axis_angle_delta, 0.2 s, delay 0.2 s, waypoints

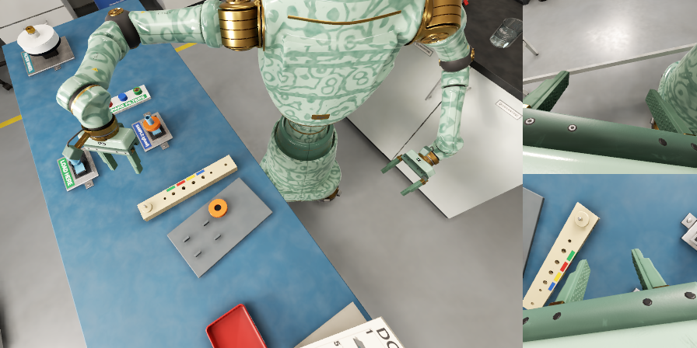R 381 -557 971, 22 -4 -97, -18 -98 0, 60. L 313 288 667, 39 -75 -53, -91 -25 -32, 110. Base. Camera 713 -191 1570, -44 -1 -90, 2 100 -3

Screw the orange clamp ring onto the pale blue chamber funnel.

right position: 4.0 10.5 -1.2; rotation: 0.03 0.34 0.94 21.8; gripper: 6.5
left position: 0.0 0.0 0.0
base: 0.0 0.0 0.0
